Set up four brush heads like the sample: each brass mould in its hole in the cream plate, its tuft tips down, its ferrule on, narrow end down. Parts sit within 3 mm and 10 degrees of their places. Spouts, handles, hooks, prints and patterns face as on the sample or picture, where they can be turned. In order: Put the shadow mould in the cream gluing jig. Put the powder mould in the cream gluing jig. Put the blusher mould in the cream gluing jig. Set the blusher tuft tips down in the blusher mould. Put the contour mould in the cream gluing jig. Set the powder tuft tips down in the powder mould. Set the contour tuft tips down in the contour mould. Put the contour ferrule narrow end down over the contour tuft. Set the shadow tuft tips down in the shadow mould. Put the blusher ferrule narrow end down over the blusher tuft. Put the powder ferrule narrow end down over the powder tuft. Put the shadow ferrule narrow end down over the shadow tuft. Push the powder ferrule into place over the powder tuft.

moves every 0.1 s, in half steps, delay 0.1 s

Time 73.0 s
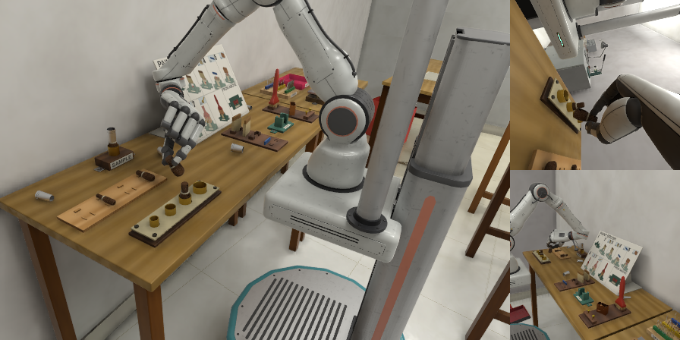C529 R454608445478563426577465447004t522547676i523582678m510564589r485561579l469560572e508505478

R528498501487474523500
R528500501486474522500
R528500501486476522500
R530502503487476523500
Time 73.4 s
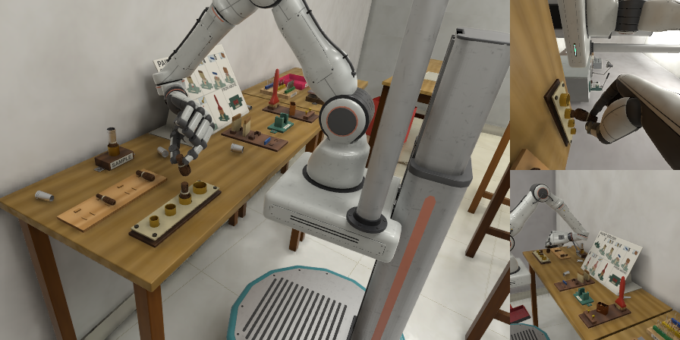C529 R460607445482552416591476466004t522547676i523582678m510564589r485561579l469560572e507506478

R528506501487476523500
R528508499488476522500
R527510500488478522500
R527512500491482519500
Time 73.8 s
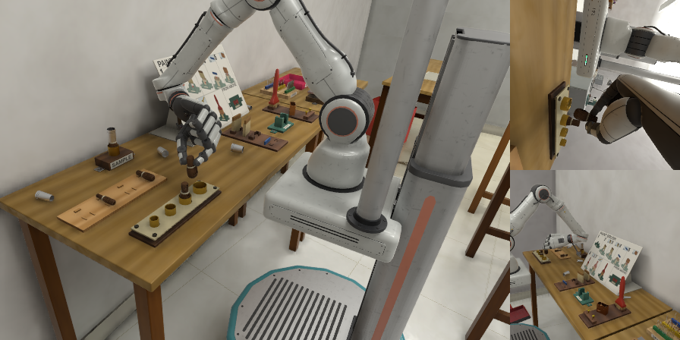C529 R467608445490540409598490485004t522547676i523582678m510564589r485561579l469560572e506507478

R521518500495488512500
R514518499499494507500
R508512500
Rt502508498
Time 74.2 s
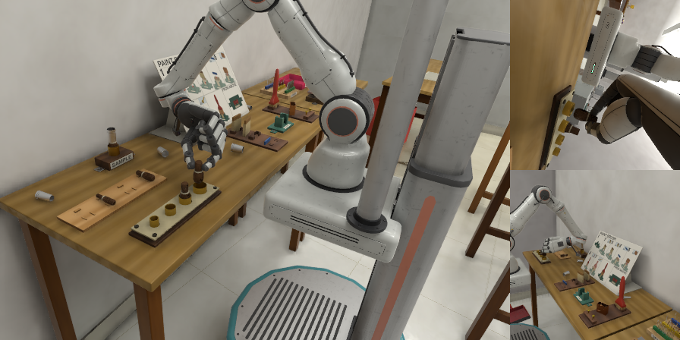C529 R471611445495533406600500495004t522547676i523582678m510564589r485561579l469560572e505509478

hold
hold
R503500500500500497500
R503502500497500494500
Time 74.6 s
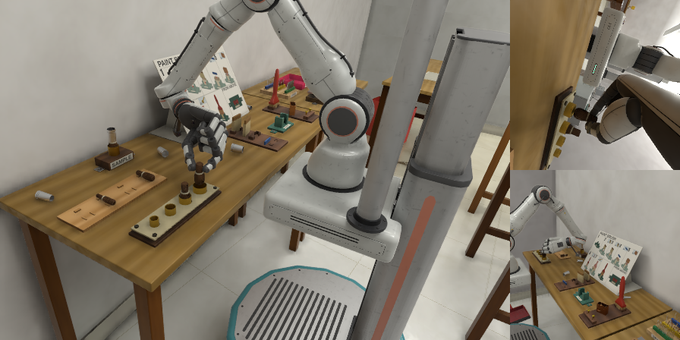C529 R472612445495534406600500495005t522547676i523582678m510564589r485561579l469560572e505508478

R503506500
R501510501
R503514500
R501518499
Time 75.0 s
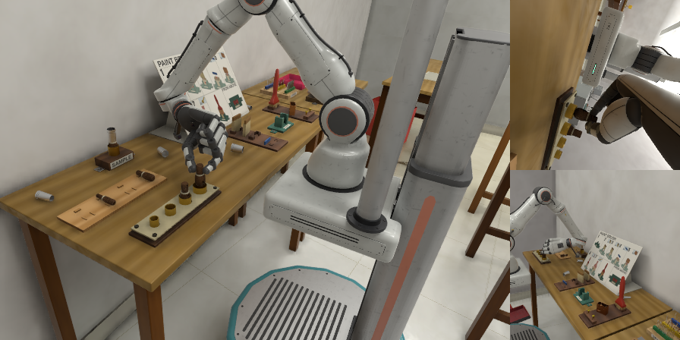C529 R472613445496533406600498495005t522547676i523582678m510564589r485561579l469560572e503510479

R503518500
R504516501
R503512500
R503508500
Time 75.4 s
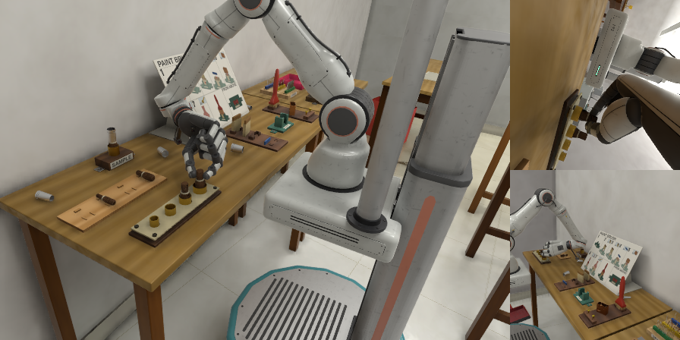C529 R472618445496533406600498495005t522547676i523582678m510564589r485561579l469560572e501513480

hold
hold
hold
R500498500t501504499i500496499
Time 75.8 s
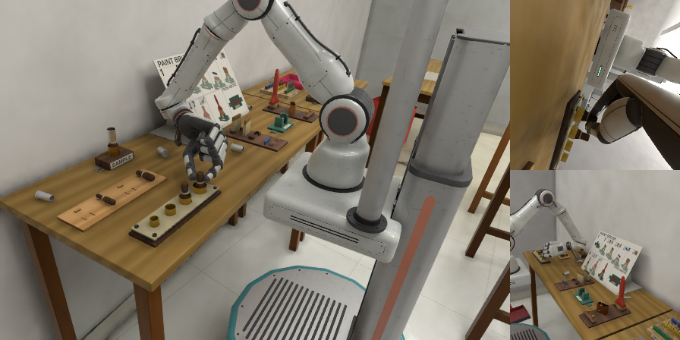C529 R472619445496533406600498495005t522547676i523582678m510564589r485561579l469560572e500513480

R500496500t499500500i500499500
R503494500t500499500i500501500
R503492500t500498500i500501500
R500488506501496501500t500498500i500502500
